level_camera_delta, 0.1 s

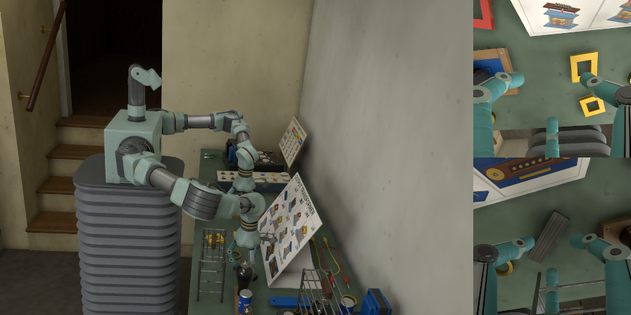R 98 877 1216, 0 100 0, -66 0 -75, 54, tips 0 -35 146, 31 17 146, -31 17 146. L 86 822 1536, -1 100 0, 47 1 -88, 82, tips 0 49 147, 43 -25 147, -43 -24 147. Base. Camera 1779, 3 36 93, 100 -8 0

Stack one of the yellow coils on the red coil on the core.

R500500500500500500499t500500500i500500500m500500500 L502533457499529499501t500500500i500500500m500500500 B500500500
